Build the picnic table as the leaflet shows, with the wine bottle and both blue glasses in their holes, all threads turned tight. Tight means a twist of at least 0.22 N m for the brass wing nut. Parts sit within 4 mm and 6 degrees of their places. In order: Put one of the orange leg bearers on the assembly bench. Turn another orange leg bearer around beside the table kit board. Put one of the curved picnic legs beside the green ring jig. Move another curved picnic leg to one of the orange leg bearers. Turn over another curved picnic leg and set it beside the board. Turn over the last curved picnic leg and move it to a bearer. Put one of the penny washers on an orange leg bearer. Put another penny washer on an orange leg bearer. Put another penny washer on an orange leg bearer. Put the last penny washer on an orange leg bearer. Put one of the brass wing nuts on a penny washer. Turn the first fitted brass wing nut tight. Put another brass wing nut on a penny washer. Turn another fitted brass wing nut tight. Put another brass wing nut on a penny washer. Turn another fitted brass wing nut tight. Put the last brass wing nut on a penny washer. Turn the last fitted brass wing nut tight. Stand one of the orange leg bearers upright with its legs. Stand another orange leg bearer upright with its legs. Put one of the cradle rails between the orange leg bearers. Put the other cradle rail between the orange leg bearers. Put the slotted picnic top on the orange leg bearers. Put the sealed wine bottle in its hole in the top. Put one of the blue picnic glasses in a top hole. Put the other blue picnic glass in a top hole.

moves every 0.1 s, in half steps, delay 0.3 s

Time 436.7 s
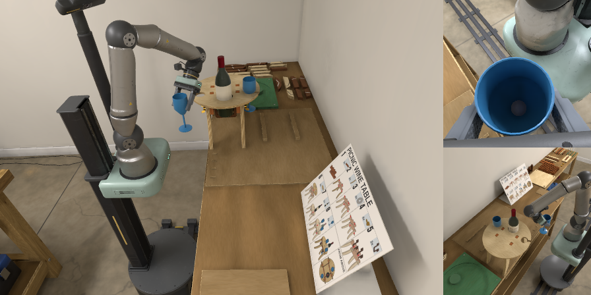C538 R442656526464575445417500555067e413569497

R505500596500498500500
R515500584500498500500
R518502568
R516502549
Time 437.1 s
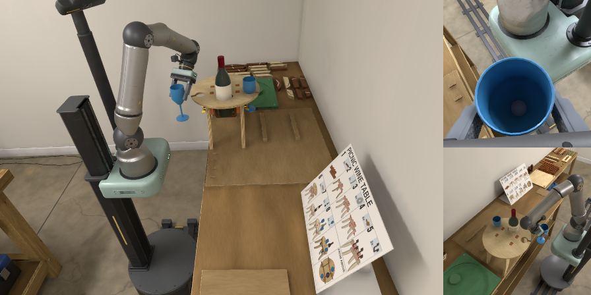C538 R437656548467575443413500550067e424574506

R510500533
R506500516
hold
R500500500
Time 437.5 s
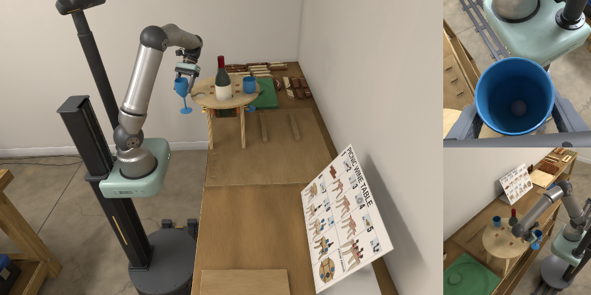C538 R440656564468575442413500549067e433581517

hold
R502500501
R514500504
R528498508502500501500
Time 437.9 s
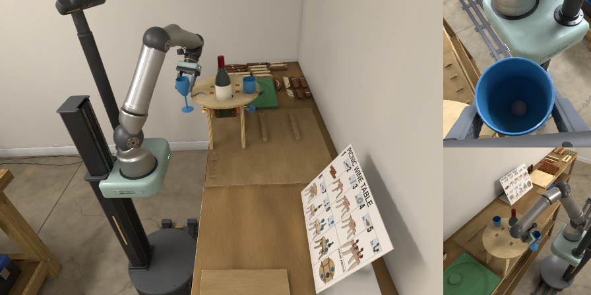C538 R441656566468575443413500549067e434582518

R534498510
R536500511
R536502511
R534500510
